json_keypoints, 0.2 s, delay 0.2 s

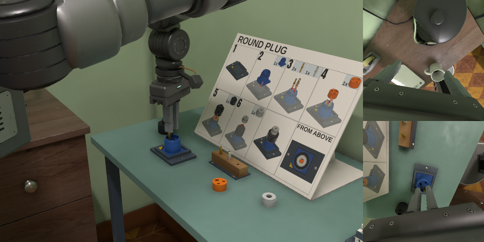R 544 -217 79, 0 0 -100, -99 12 0, 13. L 436 412 276, 0 0 -100, 0 -100 0, 110. Base. Camera -327 -656 502, 83 39 -39, 42 -91 -2
{"right": {"points": [544.4, -217.0, 198.9, 561.0, -218.7, 78.9, 527.9, -214.8, 78.9]}, "left": {"points": [435.7, 412.1, 396.3, 435.6, 347.0, 276.3, 435.6, 477.0, 276.2]}, "base": [0.0, 0.0, 0.000]}

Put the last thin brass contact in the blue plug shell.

{"right": {"points": [545.3, -295.8, 199.7, 564.3, -297.8, 79.7, 526.3, -293.3, 79.7]}, "left": {"points": [435.3, 411.4, 396.6, 435.4, 346.4, 276.6, 435.4, 476.4, 276.6]}, "base": [-0.1, 0.0, 0.000]}
